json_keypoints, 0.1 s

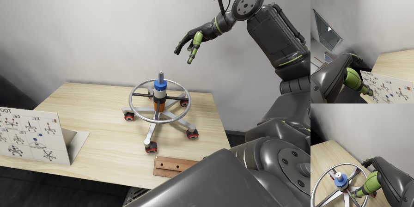R 455 -337 435, 3 49 -87, 100 -10 -2, 91, tips 15 -6 125, 24 100 126, 6 100 126, -10 40 66, -21 39 60. L 478 357 462, 41 8 -91, -89 -18 -42, 96, tips 15 8 124, 24 -102 125, 7 -102 125, -10 -40 66, -22 -39 60. Base. Head -25 48. Camera 93 -34 630, 61 -28 -74, -42 -91 0
{"right": {"points": [452.1, -395.8, 539.3, 400.1, -332.0, 436.0, 510.3, -342.5, 433.3], "thumb": [14.9, -6.1, 124.5], "index": [23.7, 99.8, 125.8], "middle": [6.4, 99.6, 125.6], "ring": [-9.8, 40.2, 65.8], "little": [-21.1, 38.6, 59.6]}, "left": {"points": [428.5, 346.4, 571.2, 426.5, 346.0, 438.0, 529.2, 367.2, 486.5], "thumb": [15.2, 8.4, 124.1], "index": [23.6, -102.3, 125.3], "middle": [6.7, -101.9, 125.4], "ring": [-9.8, -40.0, 65.9], "little": [-21.6, -38.7, 59.9]}, "base": [0.0, 0.0, 0.000], "head": [-0.436, 0.837]}

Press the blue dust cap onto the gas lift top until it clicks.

{"done": true}
